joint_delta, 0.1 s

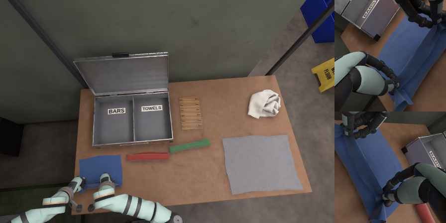R joints 70 10 -48 80 69 -107 80, 525 83 906, -15 -6 -99, 93 34 -16, 0, tips 14 43 103, 18 54 105, 4 36 104. L joints 96 69 -102 109 82 -55 77, 520 211 905, -16 3 -99, -97 19 17, 0, tips 16 -42 103, 18 -53 105, 3 -37 105. Torso joints 237. Base. Camera 504 -189 1891, 34 -3 -94, -8 -100 0

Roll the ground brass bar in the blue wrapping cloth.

R522482511422526510458500t499508497i500496498m500500500 L504466495439574489441500t498495498i500502499m500501499
